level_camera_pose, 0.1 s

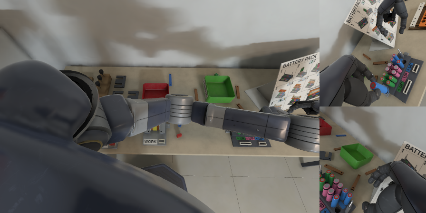R 576 532 251, -31 94 11, -36 -23 90, 40, tips 15 19 125, 24 74 126, 6 74 125, -10 40 66, -21 39 60. L 387 488 184, 1 100 0, -55 1 -84, 5, tips 15 -33 124, 16 -61 125, 7 -45 62, -10 -42 56, -22 -42 51. Base. Head 34 60. Camera 1559, 0 87 49, 100 0 0
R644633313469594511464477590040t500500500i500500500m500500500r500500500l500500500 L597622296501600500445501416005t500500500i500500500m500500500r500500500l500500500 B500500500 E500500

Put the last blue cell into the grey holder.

R645634313468594511464477590040i500499500l501500500 L598623296500600500445500416000t501487496i502512496r499500501 B525457522
